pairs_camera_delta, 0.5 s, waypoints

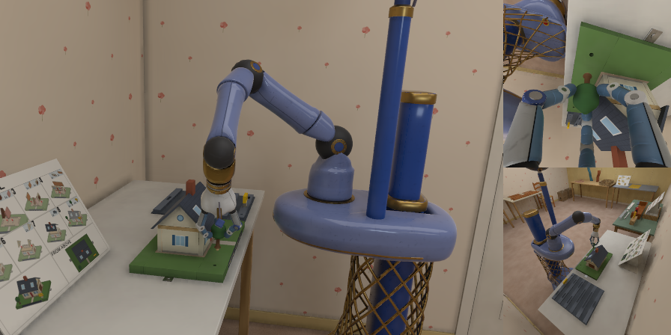R -89 164 1075, -6 79 61, -91 -30 29, 35, tips 0 -27 146, 22 12 146, -22 12 146. Base. Camera 522, 5 -97 -24

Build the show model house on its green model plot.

position x=-4 y=+23 z=-15 rotation rx=-0.3 ry=-0.9 rz=+0.5 grip=-15 thumb thumb_x=+0 thumb_y=+8 thumb_z=-3 index index_x=-9 index_y=-6 index_z=-4 middle middle_x=+8 middle_y=-6 middle_z=-3 | base forward=+0 left=+0 turn_left=+0.0
